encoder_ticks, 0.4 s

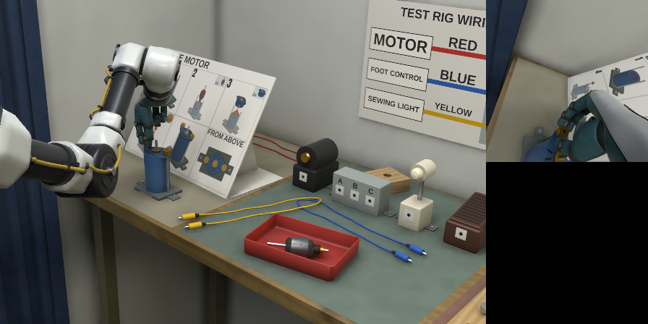R joints 57 10 68 25 -90 -26, 670 -269 979, 0 0 -100, 90 44 0, 14, tips 15 30 124, 25 60 126, 6 59 126, -10 40 66, -21 39 59. Torso joints 329. Base. Camera -664 -590 1477, 92 7 -38, 8 -100 2
2698,2165,2826,2328,1025,1757,14,15,30,124,25,60,126,6,59,126,-10,40,66,-21,39,59,329,0,0,2048

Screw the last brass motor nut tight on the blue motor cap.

2660,2036,2837,1850,1062,2323,0,17,46,120,22,51,123,5,53,123,-10,40,62,-21,39,56,329,0,0,2048
